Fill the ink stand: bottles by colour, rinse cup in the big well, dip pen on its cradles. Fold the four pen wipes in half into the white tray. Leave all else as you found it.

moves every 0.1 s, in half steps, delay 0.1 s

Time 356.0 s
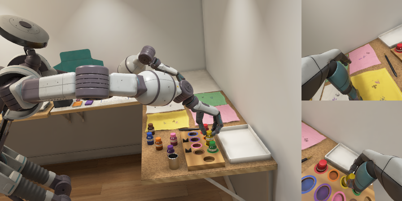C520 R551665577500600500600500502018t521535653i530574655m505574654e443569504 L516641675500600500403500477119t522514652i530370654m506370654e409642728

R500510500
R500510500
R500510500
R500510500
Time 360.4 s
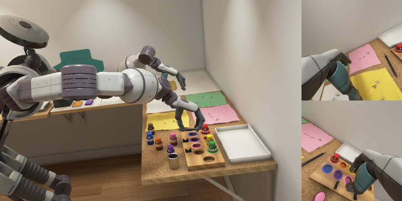C520 R527659582501600500600499502044t521526653i530590655m506590655e434564493 L516641675500600500403500477119t522514652i530370654m506370654e409642728

R411502517
R414502516
R416502517
R418504516
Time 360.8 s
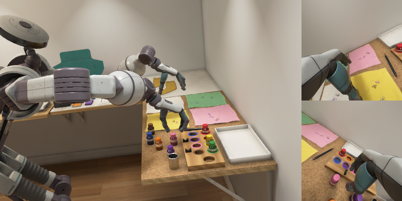C520 R509660585501600500600499502044t521526653i530590655m506590655e430564488 L516641675500600500403500477119t522514652i530370654m506370654e409642728

R424506514
R440518512
R456530509499502502500e504516500
R476540505
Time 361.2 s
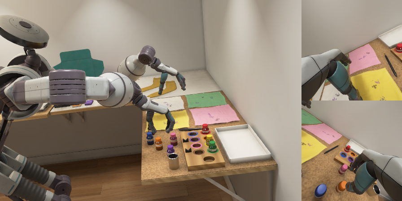C520 R493661588501600500600499502044t521526653i530590655m506590655e427565485 L516641675500600500403500477119t522514652i530370654m506370654e409642728

R490544502
R499538502
R500532500
R501522498
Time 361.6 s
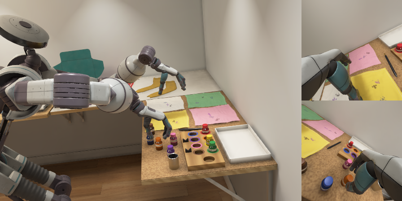C520 R490669589500600500600500501044t521526653i530590655m506590655e430568487 L516641675500600500403500477119t522514652i530370654m506370654e409642728

R498516499
R500508500
hold
hold
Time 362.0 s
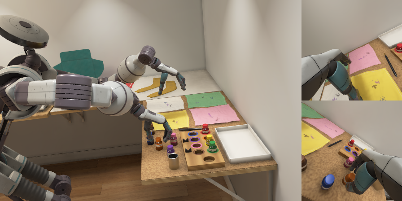C520 R490673589500600500600500501044t521526653i530590655m506590655e430570487 L516641675500600500403500477119t522514652i530370654m506370654e409642728

hold
R499500502t500504500i500495500m500495500
R500500504t500505500i500493500m500494500
Rt500505500m500494500
Rt500504500i500493499m500494499
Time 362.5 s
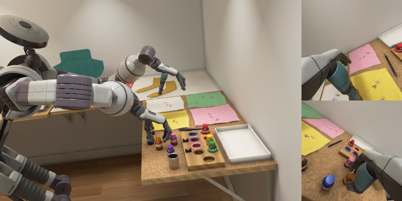C520 R490673589500600500600500501037t522529653i530586655m506587655e431570488 L516641675500600500403500477119t522514652i530370654m506370654e409642728

Rt500504500i500493499m500494499
Rt500504500i500494500m500494500
Rt500504500i500496500m500495500
Rt500504500i500496500m500495500
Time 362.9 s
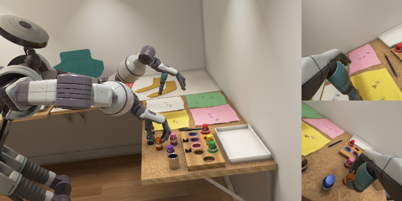C520 R490673589500600500600500501025t522533653i530578654m506580654e431570488 L516641675500600500403500477119t522514652i530370654m506370654e409642728

Rt499500500i500495500m500495500
Ri500499500m500495500
Rt500504499i500499499m500500499
Rt501510498i500497499m500500499
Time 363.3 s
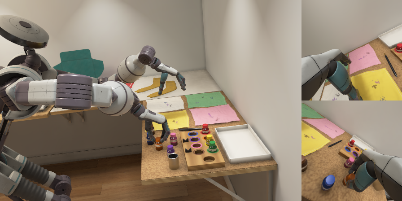C520 R490673589500600500600500501021t521533654i530575655m506574655e431570488 L516641675500600500403500477119t522514652i530370654m506370654e409642728

Rt501512498i500495499m500500499
Rt501510498m500498499
Ri500494498m500497499
Rm500496499
R500498500i500493498
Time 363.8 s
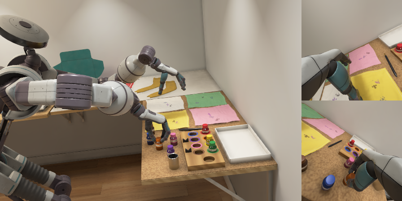C520 R490673589500600500600500501019t522537653i530575655m506576654e431570488 L516641675500600500403500477119t522514652i530370654m506370654e409642728

R500492500t501509498
R500484500t501510498
R500472500
R500460500
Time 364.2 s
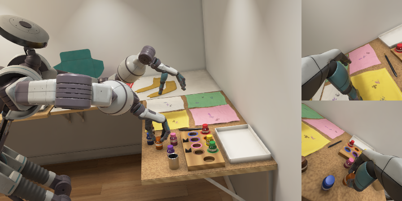C520 R490671589500600500600500501018t522536653i530575655m506575655e430569487 L516641675500600500403500477119t522514652i530370654m506370654e409642728

R500444500t501511497i499493497
R502434501t501512497i499492497m500496498e483478488
R514430502
R532436501
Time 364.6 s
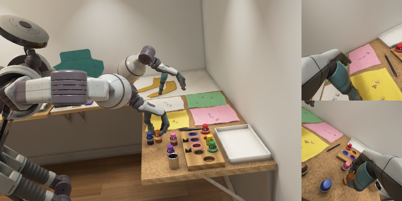C520 R490661589501600500600499501018t522537653i530575655m506575655e428565486 L516641675500600500403500477119t522514652i530370654m506370654e409642728

R558456502
R577482504
R588498505
R590500505e529500533
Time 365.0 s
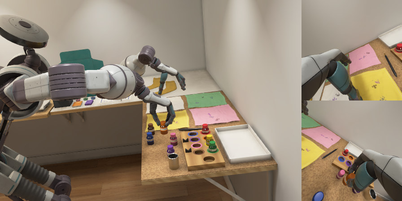C520 R499652590500600500600500501018t522537653i530575654m506575654e429560488 L516641675500600500403500477119t522514652i530370654m506370654e409642728

R588500505
R588498505
R588498505
R588498505
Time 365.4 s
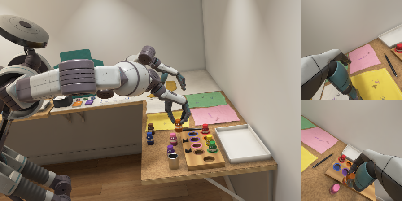C520 R519652591499600500600501501018t522537653i530575655m506575654e435560496 L516641675500600500403500477119t522514652i530370654m506370654e409642728

R586500504e530508540
R586500504
R582502504
R573504502
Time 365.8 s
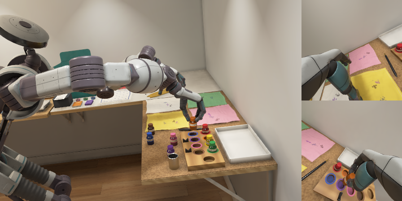C520 R537652592499600500600501501018t522537653i530575655m506575654e442560505 L516641675500600500403500477119t522514652i530370654m506370654e409642728

R558516502
R543530502
R524540500
R509542500
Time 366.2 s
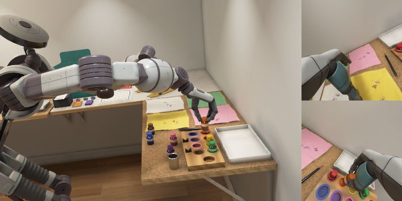C520 R550655592499600500600501501018t522537653i530575655m506575654e447563512 L516641675500600500403500477119t522514652i530370654m506370654e409642728

R501538498
R499530497
R500520500
R500514500
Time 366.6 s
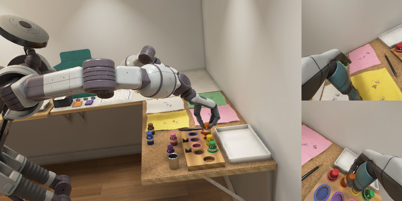C520 R551663592500600500600500501018t522537653i530575654m506575654e448566514 L516641675500600500403500477119t522514652i530370654m506370654e409642728

R500506500
hold
hold
R500500500
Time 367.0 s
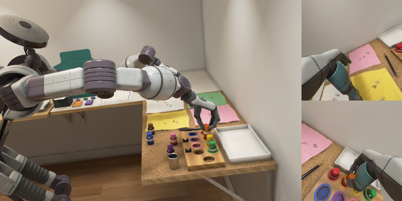C520 R551665592500600500600500501018t522537653i530575655m506575654e449567514 L516641675500600500403500477119t522514652i530370654m506370654e409642728

R500502500
R500506500e501508498
R500508500e501510498
R500510500
R500510500
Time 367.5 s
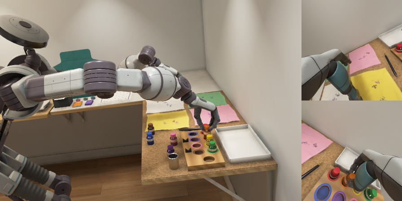C520 R551666592500600500600500501018t522537653i530575654m506575654e449568514 L516641675500600500403500477119t522514652i530370654m506370654e409642728

R500510500
R498512499
R500512500
R500510500
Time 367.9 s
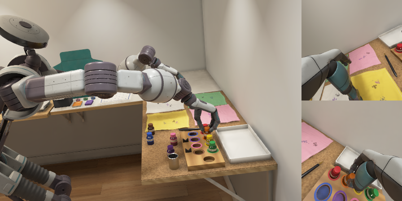C520 R551668592500600500600500501018t522537653i530575655m506575654e449569514 L516641675500600500403500477119t522514652i530370654m506370654e409642728

R500510500
R499510502
R499510502
R500508500
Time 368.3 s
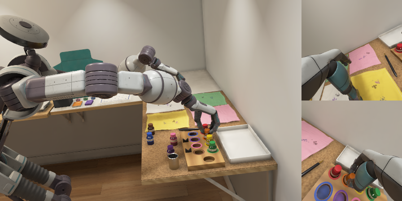C520 R551670592500600500600500501018t522537653i530575654m506575654e449570515 L516641675500600500403500477119t522514652i530370654m506370654e409642728

R500506500
R500500500
hold
hold
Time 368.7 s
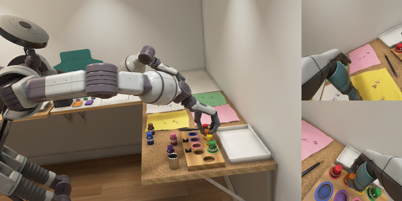C520 R551671592500600500600500501018t522537653i530575654m506575654e450570515 L516641675500600500403500477119t522514652i530370654m506370654e409642728

hold
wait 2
Rt500508498i500494498m500497499
Rt500502500i500498500m500499500
Rt500499500i500501500m500501500
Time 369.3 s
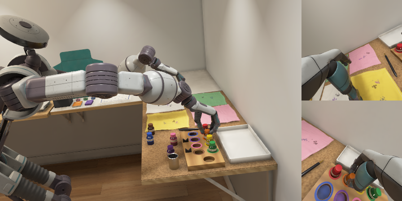C520 R551671592500600500600500501018t522536653i530575654m505575654e450570515 L516641675500600500403500477119t522514652i530370654m506370654e409642728

hold
Ri500501500m500501500
Rt500499500i500501500m500501500
Rt500497500i500504500m500504500
Rt500493500i500509500m500510500
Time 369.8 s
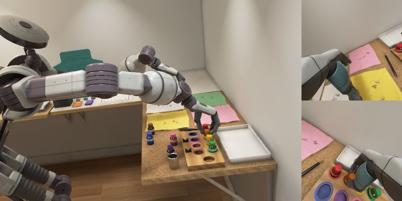C520 R551671592500600500600500501021t521535654i530577655m505576654e450570515 L516641675500600500403500477119t522514652i530370654m506370654e409642728

Rt500491500i500511500m500512500
Ri500509500m500510500
Rt500497500
hold
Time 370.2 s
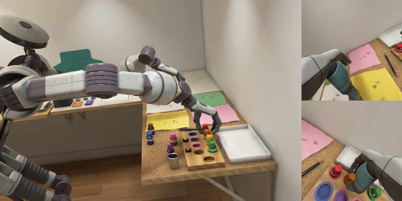C520 R551671592500600500600500501038t521528654i530586655m505587654e450570515 L516641675500600500403500477119t522514652i530370654m506370654e409642728

hold
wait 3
R498492499
R498484499
R500470500
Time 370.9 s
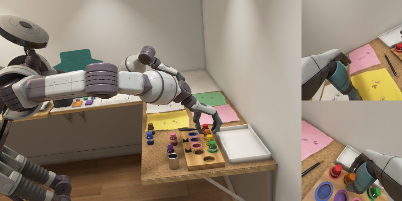C520 R551670592500600500600500501043t521526654i530589655m505590654e450570515 L516641675500600500403500477119t522514652i530370654m506370654e409642728

R498460499
R487452501
R471454502
R445468506
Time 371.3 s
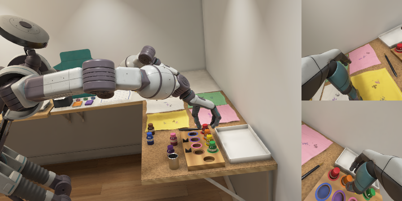C520 R549662592501600500600499501043t521526654i530589655m505590654e448566513 L516641675500600500403500477119t522514652i530370654m506370654e409642728

R424488508
R413502509499498502500e473494457
R413504509
R413504507
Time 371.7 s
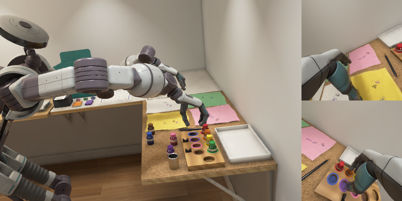C520 R536659594501600500600499502043t521526654i530589655m505590654e443563506 L516641675500600500403500477119t522514652i530370654m506370654e409642728

R414504510501500503500
R417504509
R424506508
R441520504
